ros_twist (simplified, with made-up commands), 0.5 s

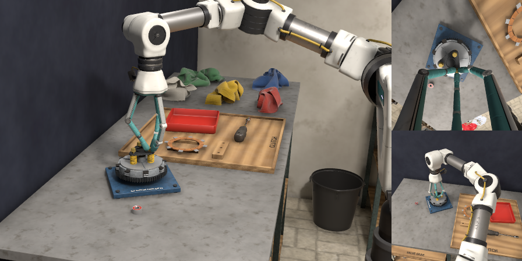R 637 7 104, 0 0 -100, -93 -37 0, 5, tips 0 -9 199, 8 5 199, -7 5 199. Base. Camera 274 1241 609, 18 -92 -34, -98 -20 2

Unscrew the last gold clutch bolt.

twist: {linear: {x: 0.000, y: 0.000, z: 0.000}, angular: {x: 0.01, y: -0.01, z: 2.22}}
gripper: {position: 0.001}
thumb: {thumb_x: 0.000, thumb_y: 0.003, thumb_z: 0.000}
index: {index_x: 0.000, index_y: 0.000, index_z: 0.000}
middle: {middle_x: 0.000, middle_y: 0.000, middle_z: 0.000}
cmd_vel: {linear: {x: 0.000, y: 0.000}, angular: {z: 0.000}}
